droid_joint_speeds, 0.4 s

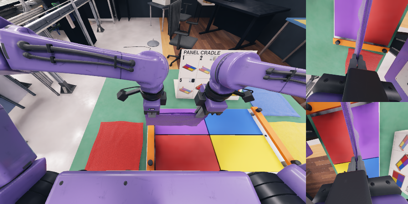R joints 150 60 58 135 -22 -106 10, 325 -187 199, 0 1 -100, 100 0 0, 7. L joints 142 21 70 117 -18 -87 15, 325 4 201, -1 0 -100, -100 0 1, 7. Torso joints 655. Base. Head 0 54. Camera 123 0 561, 58 0 -81, 0 -100 0

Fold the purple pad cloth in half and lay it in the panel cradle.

[0.10, 0.55, -0.17, 0.25, -0.05, -0.37, 0.10, 0.94, -0.04, -0.33, 0.07, -0.09, -0.05, 0.19, 0.12, 0.94, -0.001, 0.000, 0.000, 0.000, 0.00, 0.00]
